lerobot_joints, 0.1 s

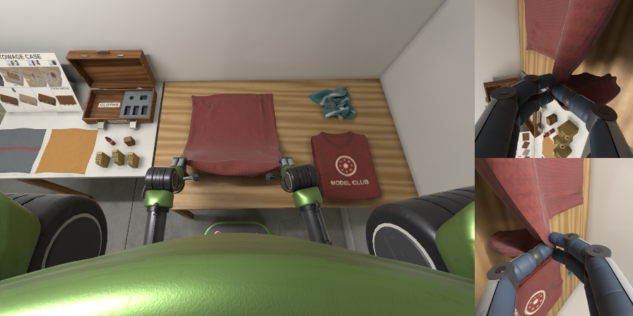R joints -11 -30 124 -2 -85 11, 389 -183 223, 76 1 -66, 66 0 76, 0, tips 0 -9 145, 12 2 146, -12 3 147. L joints -1 -31 124 0 -83 2, 386 216 223, 76 0 -65, -65 0 -76, 0, tips 0 6 145, 12 -7 146, -12 -6 146. Torso joints 841. Base. Head 0 68. Camera 88 0 1021, 37 0 -93, 0 -100 0
{"right_j1.pos": -11.0, "right_j2.pos": -30.0, "right_j3.pos": 123.5, "right_j4.pos": -1.5, "right_j5.pos": -84.6, "right_j6.pos": 10.8, "right_grip.pos": 0, "right_thumb_x.pos": 0.0, "right_thumb_y.pos": -8.9, "right_thumb_z.pos": 144.7, "right_index_x.pos": 11.5, "right_index_y.pos": 2.5, "right_index_z.pos": 146.3, "right_middle_x.pos": -11.5, "right_middle_y.pos": 2.9, "right_middle_z.pos": 146.5, "left_j1.pos": -1.4, "left_j2.pos": -31.2, "left_j3.pos": 124.1, "left_j4.pos": -0.2, "left_j5.pos": -83.4, "left_j6.pos": 1.6, "left_grip.pos": 0, "left_thumb_x.pos": 0.0, "left_thumb_y.pos": 5.5, "left_thumb_z.pos": 144.5, "left_index_x.pos": 11.5, "left_index_y.pos": -7.5, "left_index_z.pos": 146.4, "left_middle_x.pos": -11.5, "left_middle_y.pos": -6.0, "left_middle_z.pos": 146.1, "t1.pos": 840.8, "forward.pos": 0.0, "left.pos": 0.0, "turn_left.pos": 0.0, "pan.pos": -0.1, "tilt.pos": 68.0}

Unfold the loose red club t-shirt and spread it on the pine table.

{"right_j1.pos": -12.5, "right_j2.pos": -33.4, "right_j3.pos": 123.7, "right_j4.pos": -1.5, "right_j5.pos": -82.4, "right_j6.pos": 12.3, "right_grip.pos": 0, "right_thumb_x.pos": 0.0, "right_thumb_y.pos": 19.1, "right_thumb_z.pos": 127.7, "right_index_x.pos": 11.5, "right_index_y.pos": -20.1, "right_index_z.pos": 133.0, "right_middle_x.pos": -11.5, "right_middle_y.pos": -20.0, "right_middle_z.pos": 133.3, "left_j1.pos": -1.6, "left_j2.pos": -34.4, "left_j3.pos": 124.3, "left_j4.pos": -0.2, "left_j5.pos": -82.0, "left_j6.pos": 1.7, "left_grip.pos": 0, "left_thumb_x.pos": 0.0, "left_thumb_y.pos": -21.7, "left_thumb_z.pos": 127.1, "left_index_x.pos": 11.5, "left_index_y.pos": 15.1, "left_index_z.pos": 134.8, "left_middle_x.pos": -11.5, "left_middle_y.pos": 15.9, "left_middle_z.pos": 134.1, "t1.pos": 840.8, "forward.pos": 0.0, "left.pos": 0.0, "turn_left.pos": 0.0, "pan.pos": -0.1, "tilt.pos": 67.9}
